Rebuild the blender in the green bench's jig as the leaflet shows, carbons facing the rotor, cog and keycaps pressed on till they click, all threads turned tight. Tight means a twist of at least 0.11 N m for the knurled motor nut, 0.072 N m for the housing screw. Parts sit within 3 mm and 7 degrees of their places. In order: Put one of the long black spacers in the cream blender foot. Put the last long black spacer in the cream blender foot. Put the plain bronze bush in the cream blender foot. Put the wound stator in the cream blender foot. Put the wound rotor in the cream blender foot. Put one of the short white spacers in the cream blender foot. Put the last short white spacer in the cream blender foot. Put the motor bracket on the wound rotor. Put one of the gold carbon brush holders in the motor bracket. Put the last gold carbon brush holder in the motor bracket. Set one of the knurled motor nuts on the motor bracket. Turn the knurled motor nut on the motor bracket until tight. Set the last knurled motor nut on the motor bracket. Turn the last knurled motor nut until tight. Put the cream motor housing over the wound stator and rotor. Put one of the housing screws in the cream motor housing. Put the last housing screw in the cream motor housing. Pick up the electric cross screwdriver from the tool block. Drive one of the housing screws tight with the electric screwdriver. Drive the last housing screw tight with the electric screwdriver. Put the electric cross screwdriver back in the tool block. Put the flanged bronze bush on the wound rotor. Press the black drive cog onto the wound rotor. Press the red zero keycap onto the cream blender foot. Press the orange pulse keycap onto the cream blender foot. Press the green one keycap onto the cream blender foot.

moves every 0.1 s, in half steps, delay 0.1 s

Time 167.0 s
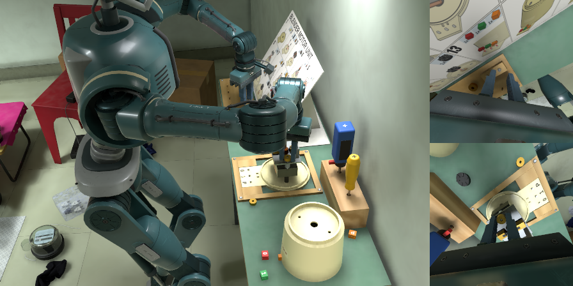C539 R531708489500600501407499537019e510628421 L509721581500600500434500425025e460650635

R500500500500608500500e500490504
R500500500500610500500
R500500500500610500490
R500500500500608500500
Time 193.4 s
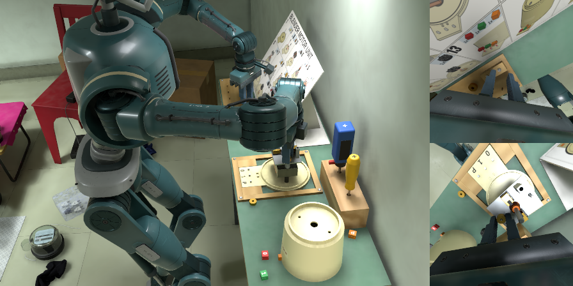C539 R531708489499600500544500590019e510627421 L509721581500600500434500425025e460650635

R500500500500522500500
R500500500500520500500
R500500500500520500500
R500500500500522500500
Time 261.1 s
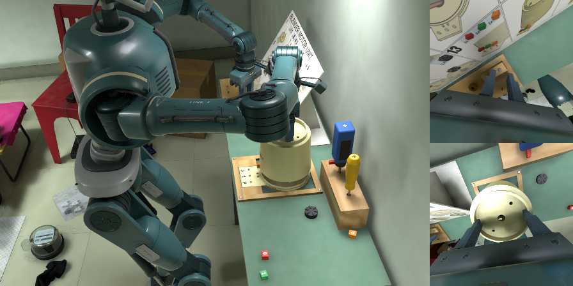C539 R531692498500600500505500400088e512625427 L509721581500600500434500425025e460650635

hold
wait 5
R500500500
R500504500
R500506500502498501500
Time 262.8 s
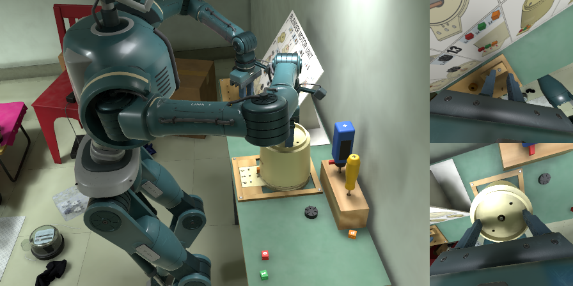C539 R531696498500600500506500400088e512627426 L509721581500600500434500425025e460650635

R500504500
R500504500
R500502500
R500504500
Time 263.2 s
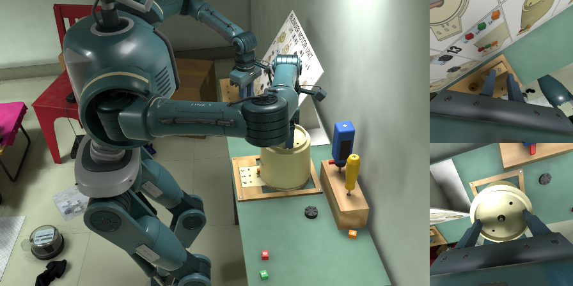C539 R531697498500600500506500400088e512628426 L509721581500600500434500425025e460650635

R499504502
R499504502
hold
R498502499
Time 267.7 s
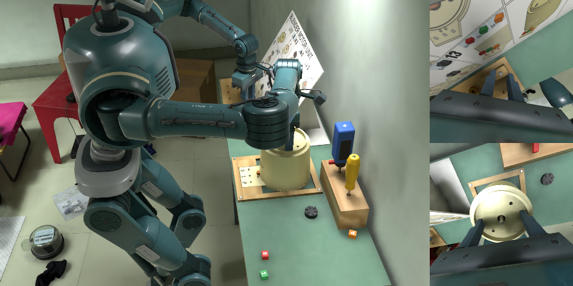C539 R531700498500600500506500400077e512630427 L511724581500600500434500425025e461652634

hold
hold
hold
L500502500
L500504500
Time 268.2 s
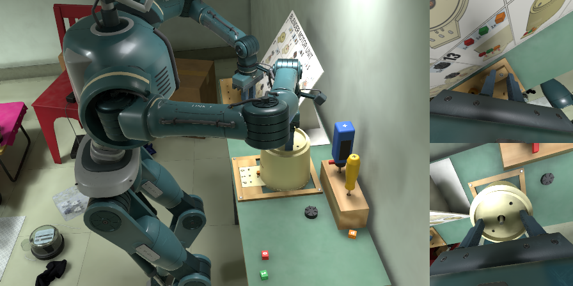C539 R531700498500600500506500400077e512630427 L511724581500600500434500425025e461652634

L500504500
L500504500
L500504500
L500506500
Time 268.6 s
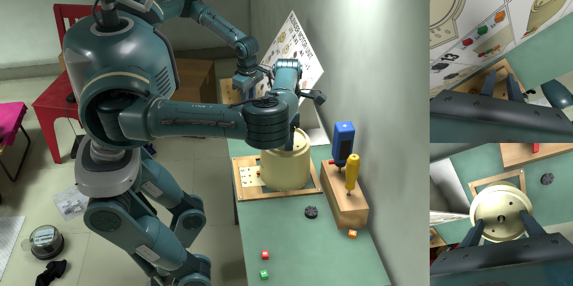C539 R531700498500600500506500400077e512630427 L511725581500600500434500425025e461652634

hold
L500504500
R500500500 L500500500
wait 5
L500500500500500500475
hold
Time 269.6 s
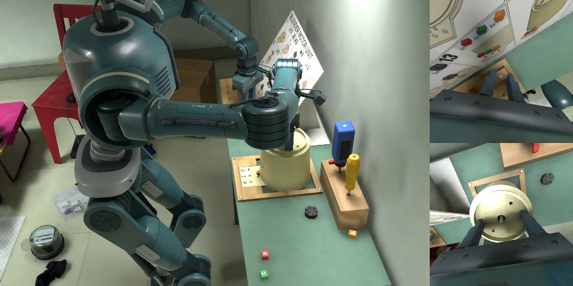C539 R531700498500600500506500400077e512630426 L511726581500600500434500425025e461652634

hold
hold
hold
hold
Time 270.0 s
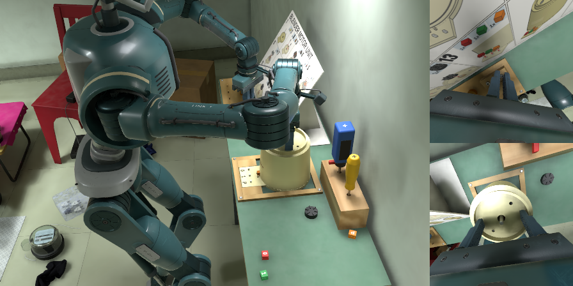C539 R531700498500600500506500400077e512630426 L511726581500600500434500425008e461652634

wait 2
R500488500 L500492500
R501474498 L501480498
R502456492 L505464491
R503448481500500500480 L506454480
R509456462 L514452457
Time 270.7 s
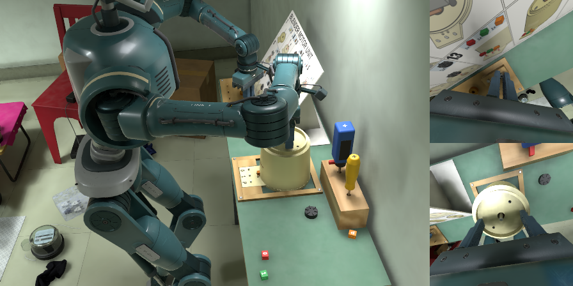C539 R531695498500600500506500400077e512627426 L511722581500600500434500425008e461651634

R514470439 L521452434500498500500
R519484417 L525456414
R523488401 L529458407
R524492395 L529460402e580496438
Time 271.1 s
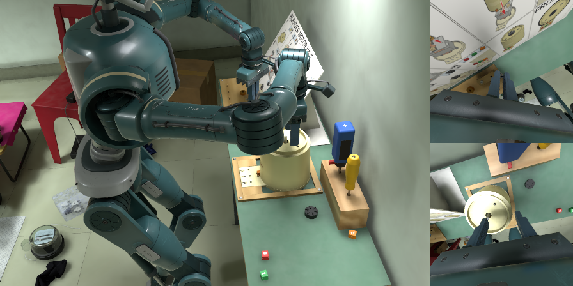C539 R534688486500600501506501400057e507625416 L515712568500600500434500425008e471651629

R524494395 L529458402500498500500
R523496397499500502500e456502443 L528458404
R523496401e458502451 L531458403498498499500
R519504417e464504461 L531458403
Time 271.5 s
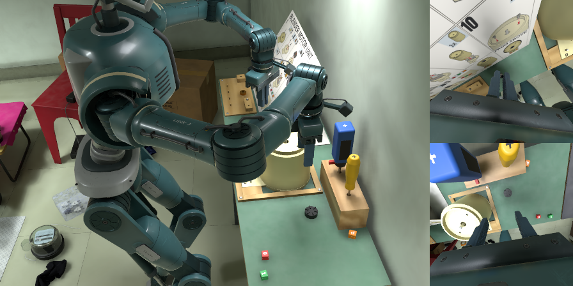C539 R539686464500600501506501400057e498626401 L521703548499600501435500424008e488650615

R515510438 L529460402
R511512458 L528460404
R506510472 L528460404
R504508484 L529466402498498499500
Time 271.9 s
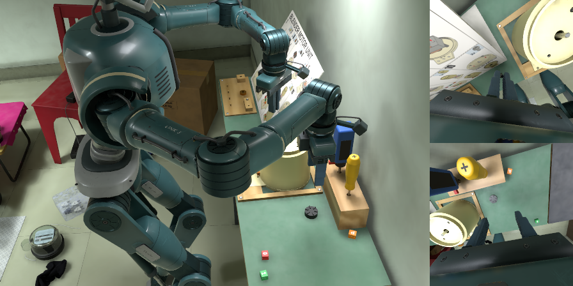C539 R543688450500600501506501400057e491627394 L529693526499600500435500424008e502646592

R503504490 L531474399
L530484401501498498500e523478397
L528494404
L524508420
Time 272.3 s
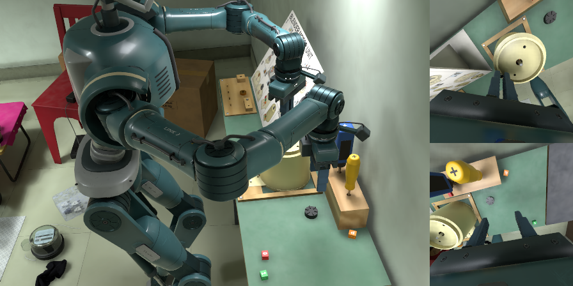C539 R543689448500600500506500400057e491628394 L534689507499600500436500423008e506643576

L519518442
L513520464
L508518477
R500500500 L505512487
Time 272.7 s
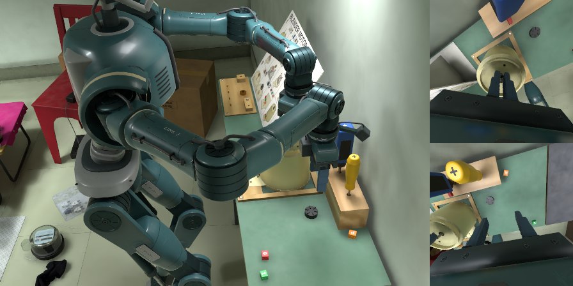C539 R543689448500600500506500400057e491628394 L538691494500600500436500423008e507644560

L504508493
hold
L500502500
hold
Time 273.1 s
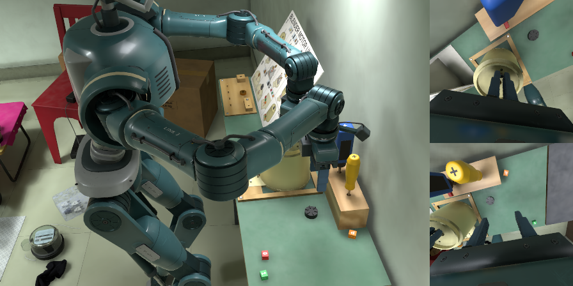C539 R543689448500600500506500400057e491628394 L539693492500600500436500423008e507644559

L500500500500498500500
hold
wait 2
L500502500
L500506500
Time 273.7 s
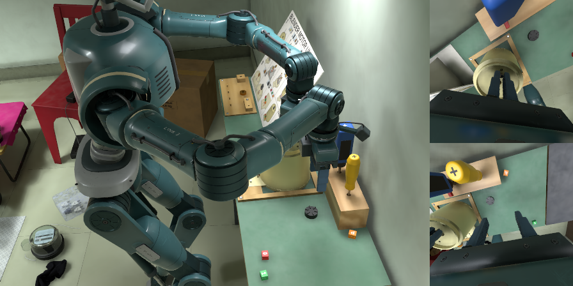C539 R543689448500600500506500400057e491628394 L539693492500600500437500422008e507644559

L500508500
L502508501
L502508501
L502508501
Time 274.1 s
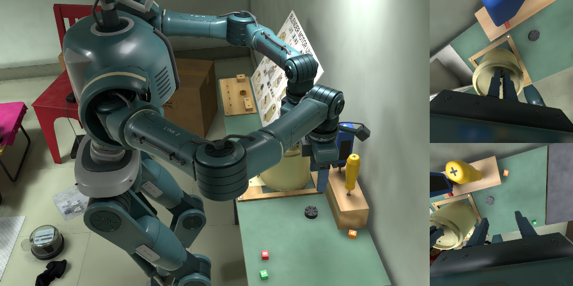C539 R543689448500600500506500400057e491628394 L539694492500600500437500422008e507645559

L500508500
L500508500
L500508500
L500506500
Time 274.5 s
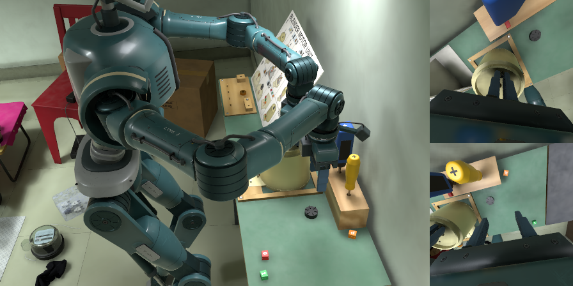C539 R543689448500600500506500400057e491628394 L539696492500600500437500422008e507646559

L500506500
hold
L500504500
L500506500
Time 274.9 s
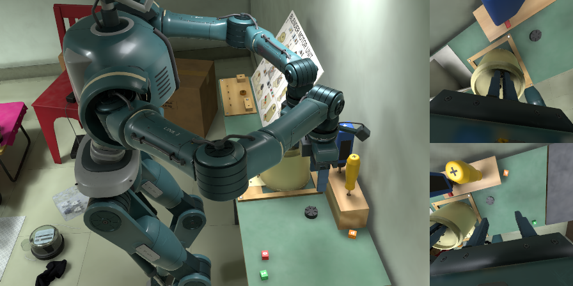C539 R543689448500600500506500400057e491628394 L539697492500600500437500422008e507646559

hold
L502502501
L499502502
hold
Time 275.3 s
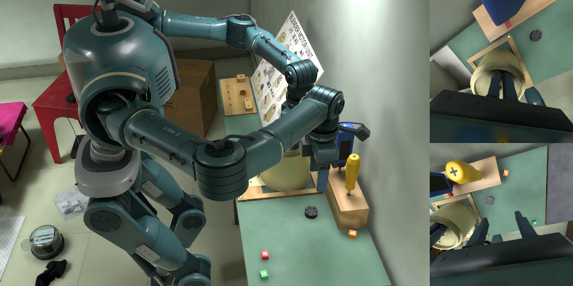C539 R543689448500600500506500400057e491628394 L539698492500600499437499422008e506647560

L499502502502498501500
L499500502
hold
hold
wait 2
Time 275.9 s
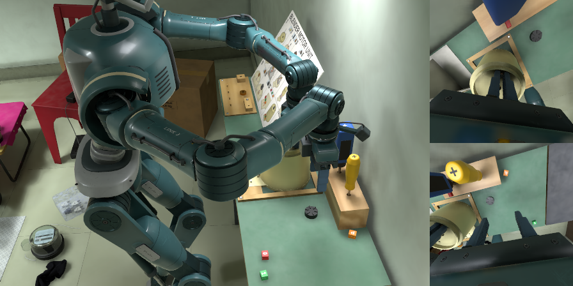C539 R543689448500600500506500400057e491628394 L539698492500600500438500422008e506647559

hold
L499502502
L499504502
L499506502
L497506501
L497508501
hold
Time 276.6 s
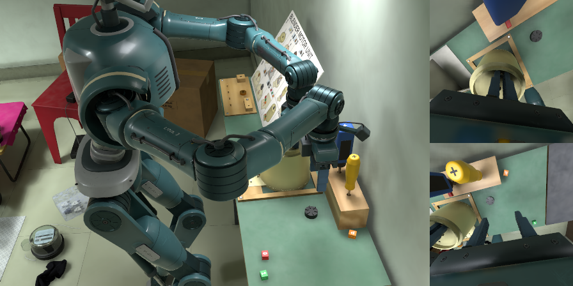C539 R543689448500600500506500400057e491628394 L539698492500600500438500422008e506647559

L499506502
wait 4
L500506500
hold
L497506501
hold
L499506502
L498506504
hold
L501506503
hold
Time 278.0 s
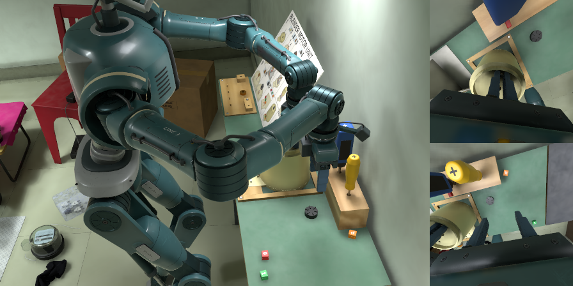C539 R543689448500600500506500400057e491628394 L539698492500600500438500422008e506647560

L502506501502500501500
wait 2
L501506498
L499506497
hold
L498506499
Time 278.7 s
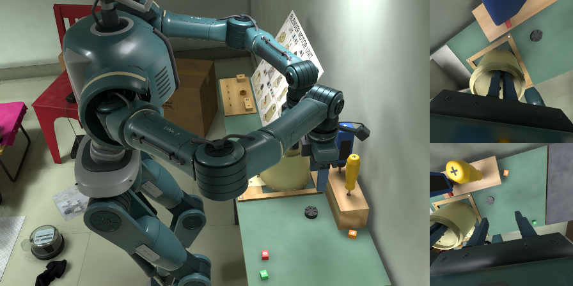C539 R543689448500600500506500400057e491628394 L539698492500600500438500422008e506647559

L496506498
L494506499
hold
L495506502
L494506503
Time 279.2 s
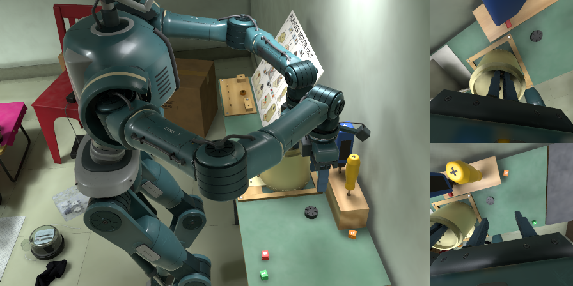C539 R543689448500600500506500400057e491628394 L539698492500600500438500422008e506647559

hold
hold
L497506505
L499506506
L502506505
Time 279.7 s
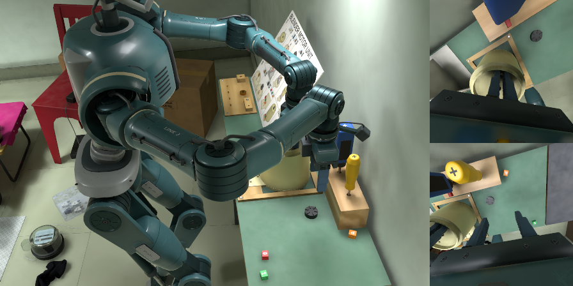C539 R543689448500600500506500400057e491628394 L539698492500600500438500422008e506647560

hold
L504506505
L507506504
hold
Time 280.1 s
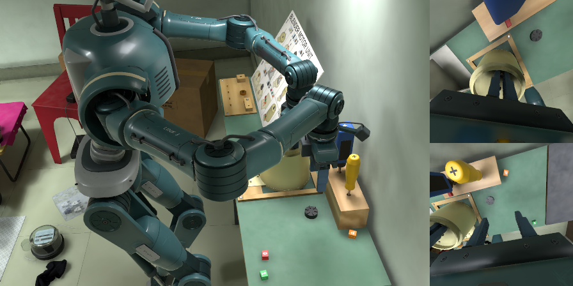C539 R543689448500600500506500400057e491628394 L539698492500600500437499422008e506647560

L508508502
L509506500
L508506498
hold
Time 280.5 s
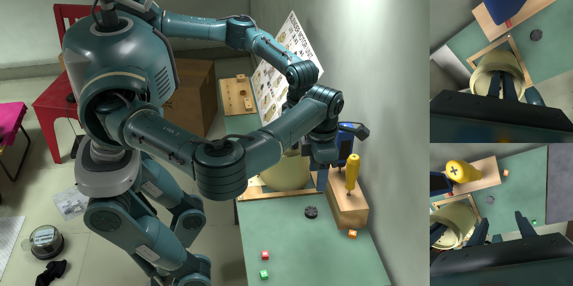C539 R543689448500600500506500400057e491628394 L539698492499600500437499422008e506647559

L504506497
L503506495
L501506494
L499506493
L497504494
